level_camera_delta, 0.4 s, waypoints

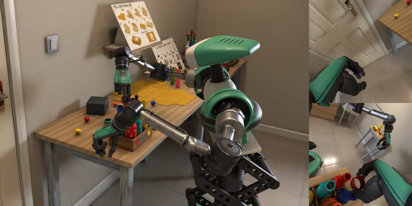R -108 572 1504, -2 100 0, 17 1 -99, 32, tips 15 21 124, 24 69 126, 6 69 125, -10 42 56, -22 41 51. L -143 629 1090, 0 100 0, 94 0 -34, 13, tips 15 -33 124, 24 -61 125, 6 -61 125, -10 -40 66, -21 -40 59. Base. Camera 822, 2 36 93, 100 -5 0

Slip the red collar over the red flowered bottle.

R531512488500499499485t502518496i499490498m500492497r500500500l501499501 L500500500501501500500t500501500m501501499r500500500l500500500 B500500500
